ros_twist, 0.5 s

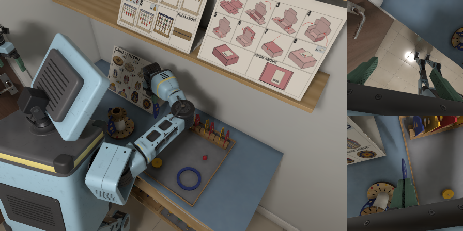R 565 -202 210, 0 0 -100, -36 -93 0, 3. L 377 414 463, 0 1 -100, 0 -100 -1, 110. Base. Camera -287 -538 1157, 63 17 -76, 26 -97 0

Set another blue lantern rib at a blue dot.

right_twist: {linear: {x: 0.050, y: 0.225, z: -0.016}, angular: {x: 0.00, y: 0.00, z: 0.00}}
right_gripper: {position: 0.000}
left_twist: {linear: {x: 0.000, y: 0.000, z: 0.000}, angular: {x: 0.00, y: 0.00, z: 0.00}}
left_gripper: {position: 0.110}
cmd_vel: {linear: {x: 0.000, y: 0.000}, angular: {z: 0.000}}
